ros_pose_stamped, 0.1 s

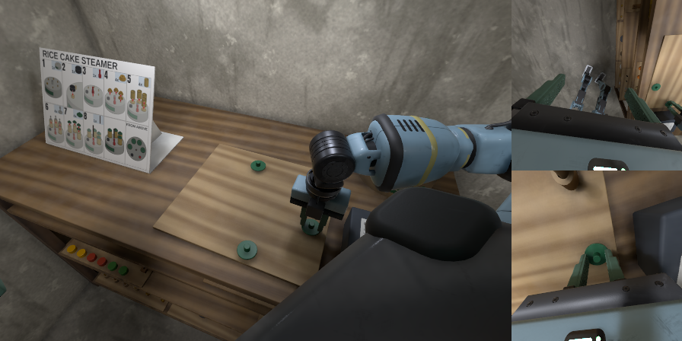R 354 -347 37, 0 -1 -100, -87 -49 0, 30. L 376 163 291, 0 0 -100, 28 -96 0, 110. Base. Head -36 45. Camera 170 -48 536, 57 -42 -71, -59 -81 0
right_pose: {position: {x: 0.3545, y: -0.3469, z: 0.0367}, orientation: {x: 0.864, y: -0.503, z: 0.000, w: 0.003}}
right_gripper: {position: 0.0304}
left_pose: {position: {x: 0.3762, y: 0.1631, z: 0.2908}, orientation: {x: 0.990, y: 0.140, z: -0.001, w: 0.001}}
left_gripper: {position: 0.1100}
base: {forward: 0.0000, left: 0.0000, turn_left: 0.000}
head: {pan: -0.630, tilt: 0.786}

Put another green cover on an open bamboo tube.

right_pose: {position: {x: 0.3547, y: -0.3468, z: 0.0342}, orientation: {x: 0.864, y: -0.503, z: 0.001, w: 0.003}}
left_pose: {position: {x: 0.3761, y: 0.1631, z: 0.2909}, orientation: {x: 0.990, y: 0.140, z: -0.001, w: 0.001}}
head: {pan: -0.629, tilt: 0.786}
